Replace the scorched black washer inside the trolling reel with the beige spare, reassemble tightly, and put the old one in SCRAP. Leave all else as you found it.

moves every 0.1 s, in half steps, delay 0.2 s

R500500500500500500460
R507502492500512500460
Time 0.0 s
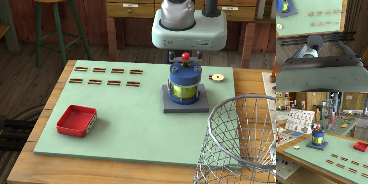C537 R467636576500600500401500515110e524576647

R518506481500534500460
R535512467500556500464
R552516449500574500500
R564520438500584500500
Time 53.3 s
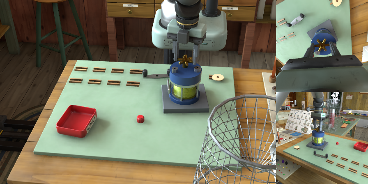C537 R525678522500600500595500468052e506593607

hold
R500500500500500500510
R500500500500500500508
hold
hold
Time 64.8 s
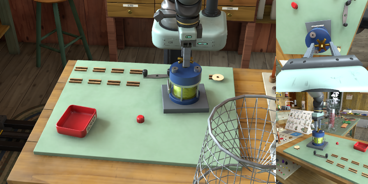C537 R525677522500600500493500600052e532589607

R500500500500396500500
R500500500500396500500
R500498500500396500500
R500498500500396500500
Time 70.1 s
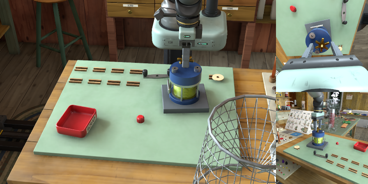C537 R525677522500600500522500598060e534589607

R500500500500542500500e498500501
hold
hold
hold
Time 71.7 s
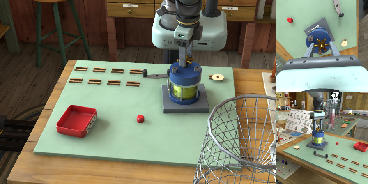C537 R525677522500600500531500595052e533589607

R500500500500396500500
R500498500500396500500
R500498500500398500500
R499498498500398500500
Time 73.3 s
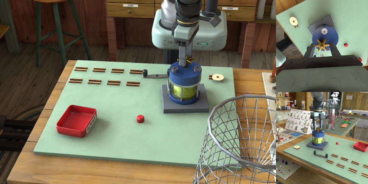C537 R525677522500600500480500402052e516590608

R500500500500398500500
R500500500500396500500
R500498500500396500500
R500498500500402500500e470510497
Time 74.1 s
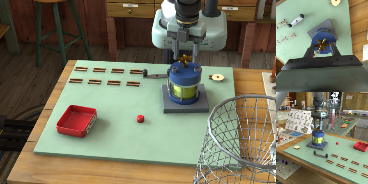C537 R525676522500600500594500465052e506593607

R500500500500500500500
hold
hold
R500490500
R500478500
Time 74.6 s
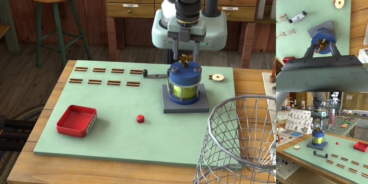C537 R525676522500600500595500469052e506593607

R500462500
R500450503
R502452513500508500500
R506468528500518500500
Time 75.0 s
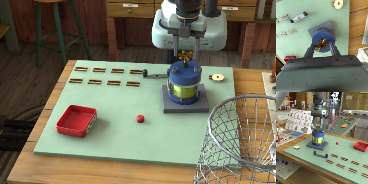C537 R525671522500600500595500469052e507592608

R507500550500526500500
R510532567500532500500
R511556572500536500500
R512568570502536499500
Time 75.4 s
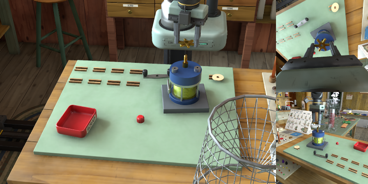C537 R526665528500600500591500458052e510587615

R511574569502536499500
R510578564500536500500
R509582558500534500500
R508584554500534500500
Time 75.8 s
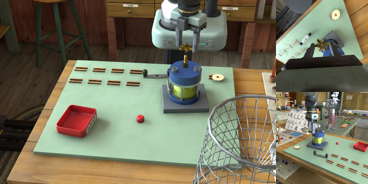C537 R528679544500600500576500435052e515582624

R507580547500536500500
R509576538500534500500
R505568524500528500500
R501558514500522500500
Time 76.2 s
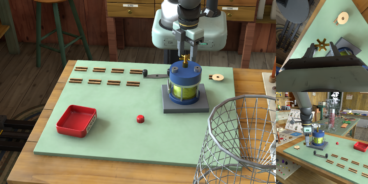C537 R530698556500600500555500417052e516582625

R500544507
R501530502
R500518500500500500500
R500510500
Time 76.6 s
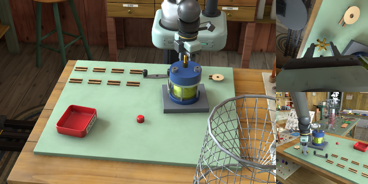C537 R531711560500600500541500409052e515585618

R500504500
hold
hold
R500502500500500500510
R500502500500500500508
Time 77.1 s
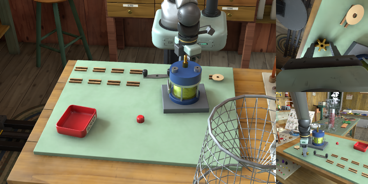C537 R531713560500600500541500409052e515586616

hold
hold
R500490500
R500474500
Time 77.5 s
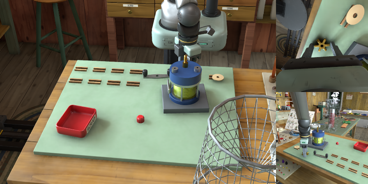C537 R531714560500600500541500409060e515586616

R500462500500514500500
R499460498500538500500
R499456496500566500500
R499448496500590500500
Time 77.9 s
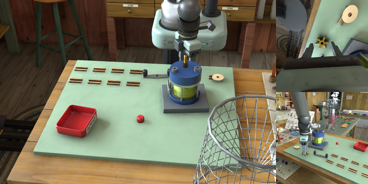C537 R531708560500600500533500406060e516584620

R498444494500604500500
R497444490500606500500
R496446485500608500500
R494446482500608500500
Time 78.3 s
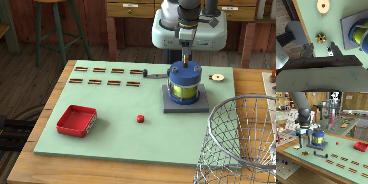C537 R530696558500600500465500406060e522581627

R492448479500608500500
R491450474500608500500
R490452470500608500500
R487456465500608500500
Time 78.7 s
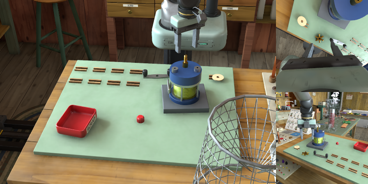C537 R529683553500600500404499472060e526579632

R487460462499608498500
R486464458499608498500
R485466456500608500500
R484472452500610500500
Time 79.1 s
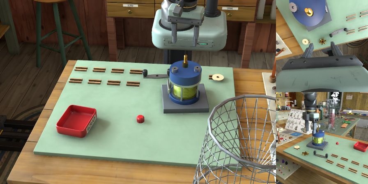C537 R526675546500600500409500542060e526579630

R483476450500608500500
R482482449500608500500
R482486446499608498500e495518456
R482490446499608498500e495520456
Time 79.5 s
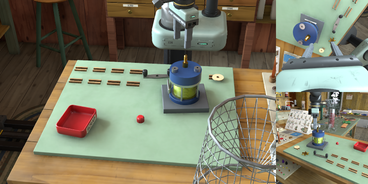C537 R523669535500600500470500595060e526582623

R481494447500608500500
R483498448498608501500
R484502452498610501500
R487506460500608500500
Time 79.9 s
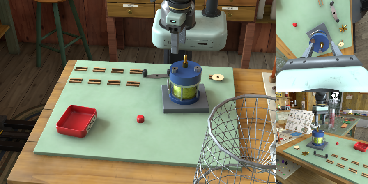C537 R519667524500600500550500587060e526586612

R491508472500596500500
R494510482498578501500
R496506491498552501500
R499504496500522500500
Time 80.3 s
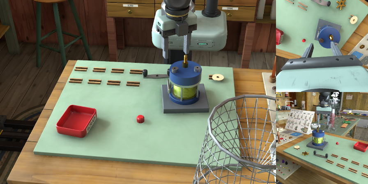C537 R516668516500600500596500528060e528591604

R500500500
hold
hold
R500516500500506500470
R500532500500512500500
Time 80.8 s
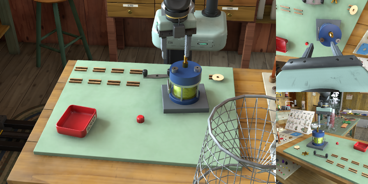C537 R516669515500600500599500512060e529592603

R500544500500514500500
R500546500500512500500
R500540500500508500500
R500528500
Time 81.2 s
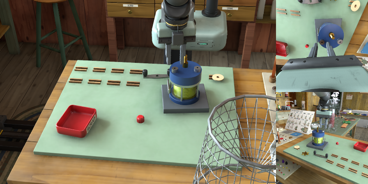C537 R516677515500600500600500503030e530593601

R500516500
R500510500
hold
hold
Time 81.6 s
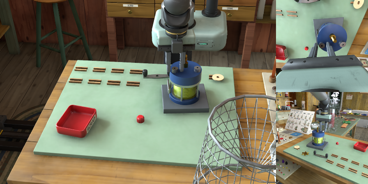C537 R516682515500600500600500502030e530594600

hold
R500500500500500500470
hold
hold
hold
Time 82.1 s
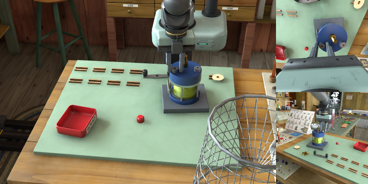C537 R516682515500600500600500502019e530594600

R500500500500496500500
R500500500500488500500
R500500500500472500500
R500500500500452500500
R500500500500430500500
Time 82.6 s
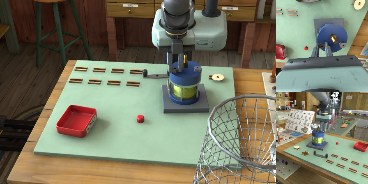C537 R516682515500600500600500508019e530594600

R500500500500410500500e474498505
R500500500500398500500
R500500500500396500500
R500500500500396500500
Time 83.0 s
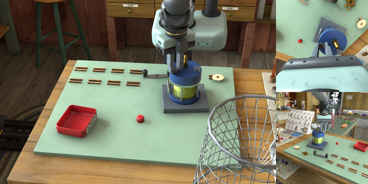C537 R516682515500600500579500562019e525594600

R500500500500394500500
R500500500500396500500
R500500500500396500500
R500500500500396500500
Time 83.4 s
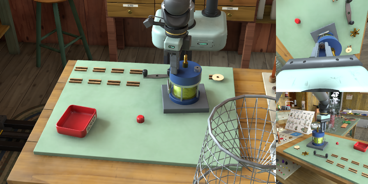C537 R516682515500600500510500599019e521594601

R500500500500394500500
R500500500500394500500e471504501
R500500500501396502500
R500500500501396502500
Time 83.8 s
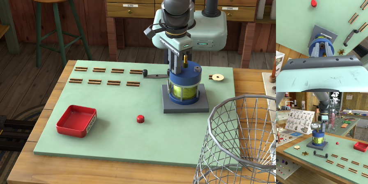C537 R516682515500600500444500583019e517594601

R500500500500396500500
R500500500500396500500
R500500500498396501500
R500500500498394501500e470508500
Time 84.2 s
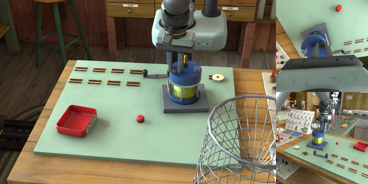C537 R516682515500600500402500518019e511596601

R500500500498394501500
R500500500498396501500
R500500500498396501500
R500500500498396501500
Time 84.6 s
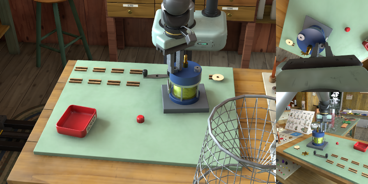C537 R516682515500600500419500441019e505597601

R500500500498396501500
R500500500498394501500e469516498
R500500500498394501500
R500500500500396500500
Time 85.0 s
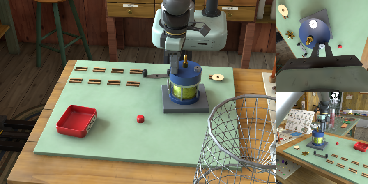C537 R516682515500600500485500401019e500600601

R500500500500396500500
R500500500500396500500
R500500500500396500500
R500500500500420500500e473518497
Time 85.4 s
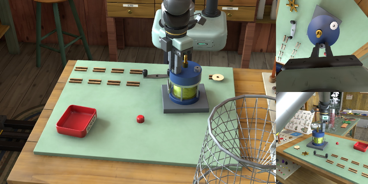C537 R516682515500600500561500421019e493604600

R500500500500462500500
R500500500500490500500
hold
hold
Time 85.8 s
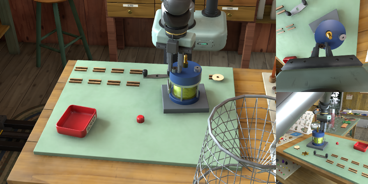C537 R516682515500600500594500466019e488607599

R500500500500500500510
R500500500500500500508
hold
hold
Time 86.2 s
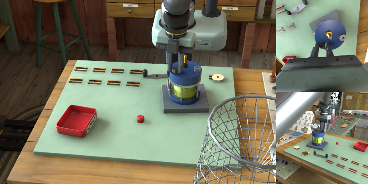C537 R516682515500600500594500466029e488607599

R500500500500526500500
R500500500500570500500
R502500499500598500500
R500500500500606500500
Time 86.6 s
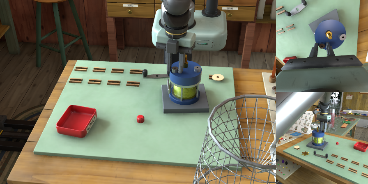C537 R516682515500600500591500459027e489606600

R500500500500608500500
R500498500498608501500e526484505
R500500500500608500500
R500500500499608498500
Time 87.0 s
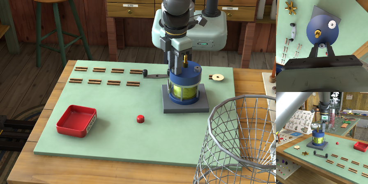C537 R516682515500600500526500403027e497601601

R500500500500608500500
R501498502500610500500
R502500499500608500500
R500500500500608500500
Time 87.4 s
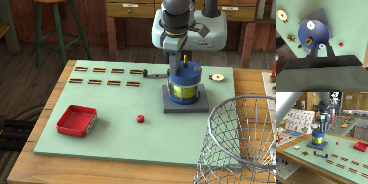C537 R516682515500600500456500410027e502599601

R500500500500608500500
R500500500500608500500e520492500
R500500500500608500500
R500500500500608500500
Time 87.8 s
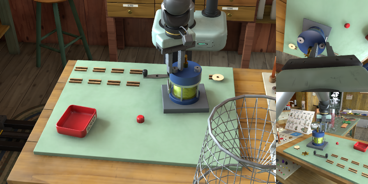C537 R516681515500600500404500472027e509596601

R503500500500608500500
R500500500500608500500
R497500500500608500500
R500500500499608498500
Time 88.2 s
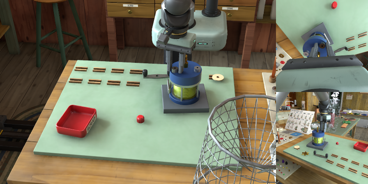C537 R516682515500600500415500552027e514595601

R500500500499608498500
R500500500500608500500
R500500500500608500500e519500498
R500500500500608500500
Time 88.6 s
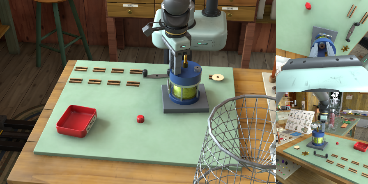C537 R516682515500600500480500598027e520594601

R500500500500608500500
R502500499500608500500
R500500500500584500500
R500500500500540500500
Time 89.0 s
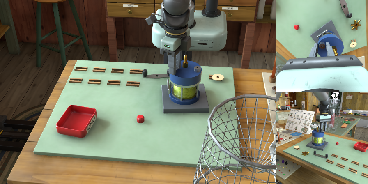C537 R516682515500600500559500581027e524594600

hold
hold
R500500500500500500473
hold
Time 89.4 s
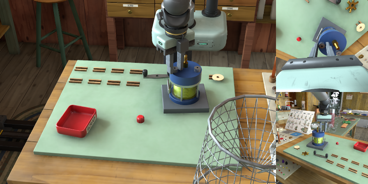C537 R516682515500600500585500553027e527594600

hold
hold
R500500500500492500500
R500500500500454500500
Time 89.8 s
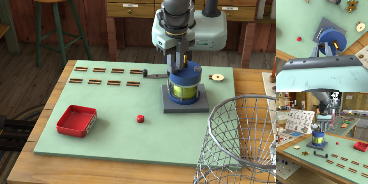C537 R516682515500600500585500553019e527594600

R500500500500414500500
R500500500500396500500e472500503
R500498500498394501500
R500498500498394501500
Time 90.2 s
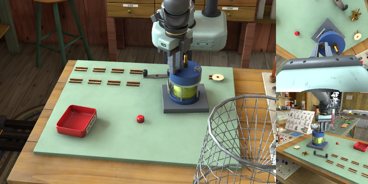C537 R516682515500600500554500584019e523594600

R500498500498392501500
R500498500498392501500
R500498500498394501500
R500498500498394501500
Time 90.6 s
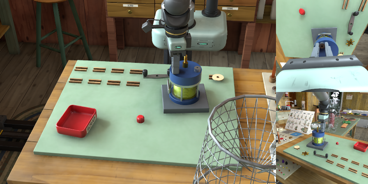C537 R516682515500600500486500599019e519594601

R499498498500392500500e471504501
R499498498500392500500
R499498498500394500500
R500498500500394500500
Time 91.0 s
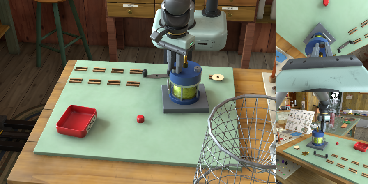C537 R516682515500600500418500557019e514595601

R500498500500394500500
R500498500500392500500
R502498499500392500500e468510501
R502498499500394500500
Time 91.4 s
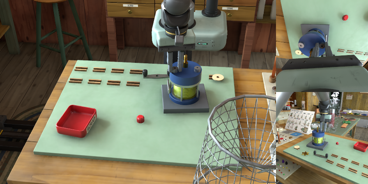C537 R516681515500600500405500470019e508596601

R502498499500394500500
R500498500500394500500
R502498499500392500500
R502498499500392500500
